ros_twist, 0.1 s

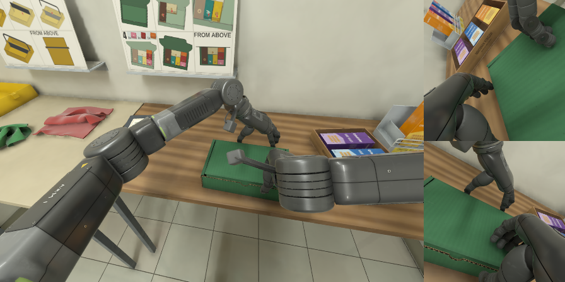R 460 -61 81, 14 11 -98, 97 -20 11, 47, tips 15 15 125, 21 79 125, 4 76 125, -13 79 122, -27 81 109. L 624 -37 54, 17 1 -99, -3 100 0, 96, tips 17 8 123, 21 -106 124, 4 -106 125, -13 -107 122, -28 -105 102. Base. Head 11 34. Camera 160 16 476, 72 16 -67, 18 -98 -3

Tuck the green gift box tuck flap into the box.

right_twist: {linear: {x: -0.015, y: -0.005, z: -0.021}, angular: {x: 0.12, y: 0.52, z: 0.00}}
right_gripper: {position: 0.047}
right_thumb: {thumb_x: 0.000, thumb_y: 0.000, thumb_z: 0.000}
right_index: {index_x: 0.000, index_y: 0.000, index_z: 0.000}
right_middle: {middle_x: 0.000, middle_y: 0.013, middle_z: -0.005}
right_ring: {ring_x: 0.000, ring_y: 0.000, ring_z: 0.000}
right_little: {little_x: 0.000, little_y: 0.000, little_z: 0.000}
left_twist: {linear: {x: 0.000, y: 0.000, z: 0.000}, angular: {x: 0.00, y: 0.00, z: 0.00}}
left_gripper: {position: 0.096}
left_thumb: {thumb_x: -0.012, thumb_y: -0.009, thumb_z: 0.000}
left_index: {index_x: 0.000, index_y: 0.000, index_z: 0.000}
left_middle: {middle_x: 0.000, middle_y: 0.000, middle_z: 0.000}
left_ring: {ring_x: 0.000, ring_y: 0.000, ring_z: 0.000}
left_little: {little_x: 0.000, little_y: 0.000, little_z: 0.000}
cmd_vel: {linear: {x: 0.000, y: 0.000}, angular: {z: 0.00}}
head: {pan: 0.00, tilt: 0.00}
